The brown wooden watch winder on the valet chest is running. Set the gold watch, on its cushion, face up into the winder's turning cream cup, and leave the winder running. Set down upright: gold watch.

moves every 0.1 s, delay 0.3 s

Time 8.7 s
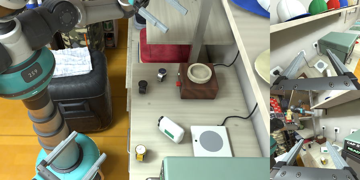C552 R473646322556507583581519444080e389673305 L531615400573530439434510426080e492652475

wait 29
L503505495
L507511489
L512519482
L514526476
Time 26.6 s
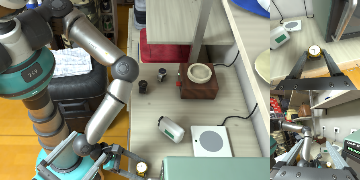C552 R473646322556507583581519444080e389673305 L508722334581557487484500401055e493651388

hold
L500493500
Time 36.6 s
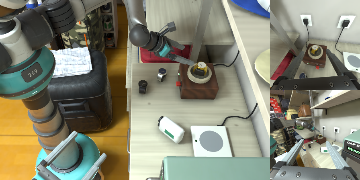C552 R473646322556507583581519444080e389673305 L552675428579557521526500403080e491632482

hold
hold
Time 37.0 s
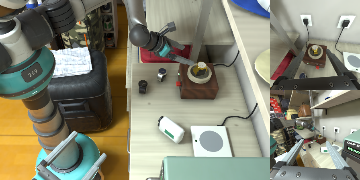C552 R473646322556507583581519444080e389673305 L552675428579557521526500403080e491632482

hold
hold
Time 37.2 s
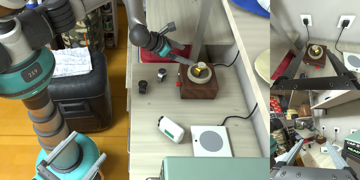C552 R473646322556507583581519444080e389673305 L552675428579557521526500403080e491632482

hold
hold
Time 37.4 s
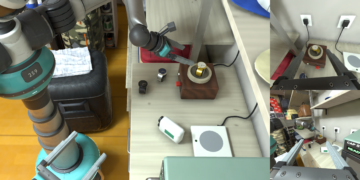C552 R473646322556507583581519444080e389673305 L552675428579557521526500403080e491632482

hold
hold
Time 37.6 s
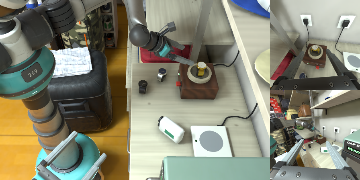C552 R473646322556507583581519444080e389673305 L552675428579557521526500403080e491632482

hold
hold
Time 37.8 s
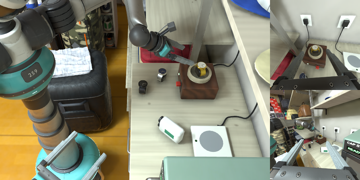C552 R473646322556507583581519444080e389673305 L552675428579557521526500403080e491632482

hold
hold
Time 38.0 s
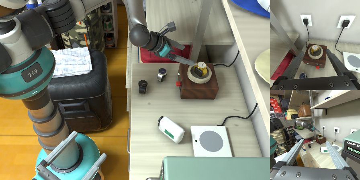C552 R473646322556507583581519444080e389673305 L552675428579557521526500403080e491632482

hold
hold
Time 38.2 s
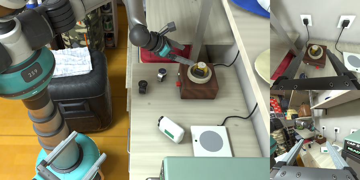C552 R473646322556507583581519444080e389673305 L552675428579557521526500403080e491632482

done
